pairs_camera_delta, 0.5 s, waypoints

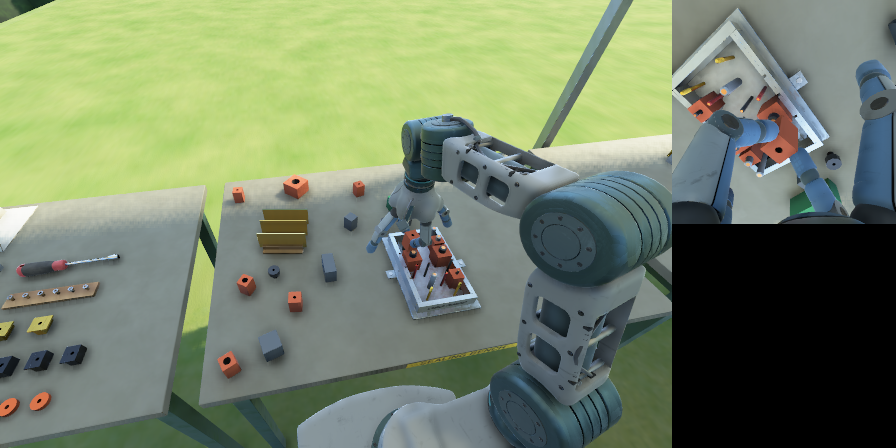R 176 26 715, 8 67 74, -33 -68 65, 24, tips 0 -21 156, 101 0 154, 0 22 156, -100 0 155. Base. Camera 653, 0 -70 -71

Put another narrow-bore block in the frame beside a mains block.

position x=+12 y=+37 z=-22 rotation rx=-0.9 ry=+6.3 rz=+6.4 grip=-14 thumb thumb_x=+0 thumb_y=+10 thumb_z=-5 index index_x=-3 index_y=+0 index_z=+1 middle middle_x=+0 middle_y=-16 middle_z=-8 ring ring_x=+3 ring_y=+0 ring_z=+1 | base forward=+0 left=+0 turn_left=+0.0
